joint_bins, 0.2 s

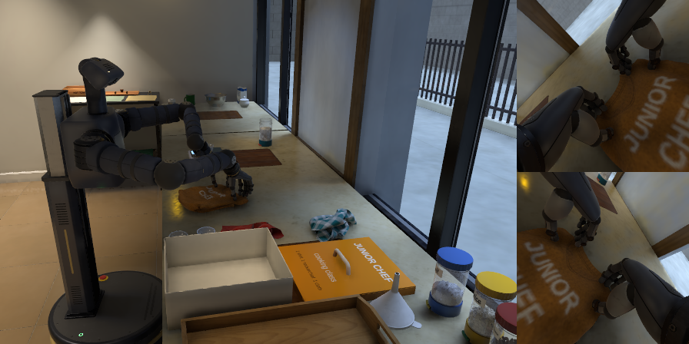R joints 86 37 -95 93 85 -46 4, 583 -67 31, 1 1 -100, 59 81 1, 35, tips 15 22 124, 21 72 125, 4 72 125, -13 72 122, -28 74 110. L joints 94 29 -104 114 49 -77 94, 521 55 32, 2 0 -100, -100 0 -2, 35, tips 15 -22 124, 21 -72 125, 4 -72 125, -12 -72 122, -27 -75 110. Torso joints 560. Base. Camera 466 -1576 707, 12 93 -35, 99 -13 1

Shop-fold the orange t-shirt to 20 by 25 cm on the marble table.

127 127 125 127 127 131 128 94 128 128 128 128 128 128 128 128 128 128 128 128 128 128 128 127 127 126 127 126 129 130 94 128 128 128 128 128 128 128 128 128 128 128 128 128 128 128 129 128 128 128
